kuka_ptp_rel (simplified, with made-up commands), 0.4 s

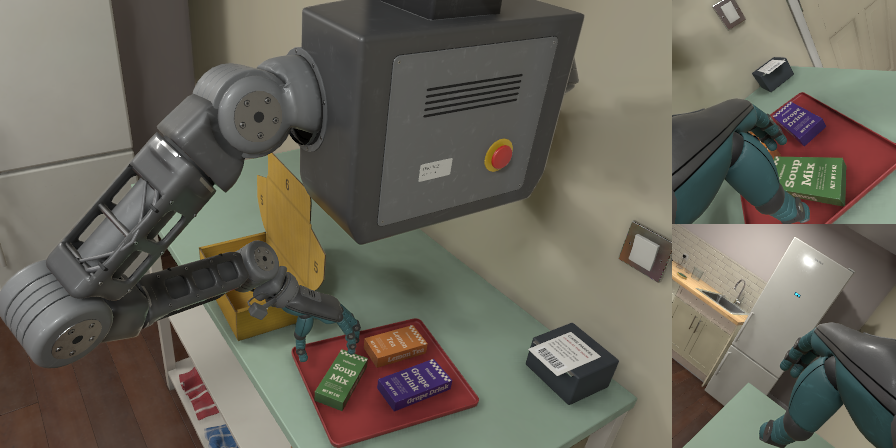R joints 58 15 -78 128 0 -97 74, 423 97 421, 44 18 -88, 85 22 47, 66, tips 16 6 124, 21 87 125, 4 87 125, -13 87 122. L joints -11 55 -57 128 62 -51 -64, 80 88 94, -15 -10 -98, 33 93 -15, 73, tips 15 -3 125, 21 -91 126, 4 -91 125, -12 -92 122. Torso joints 664. Base. Camera -599 487 865, 73 -43 -53, -48 -87 5

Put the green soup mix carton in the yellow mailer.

R: GRIP(66.2)
L: PTP_REL {A1 7.80, A2 -8.71, A3 -6.79, A4 -3.73, A5 -5.00, A6 -14.98, A7 -4.00}
L: GRIP(74.1)
L: SET_thumb({thumb_x 0.1, thumb_y -0.9, thumb_z -1.0})
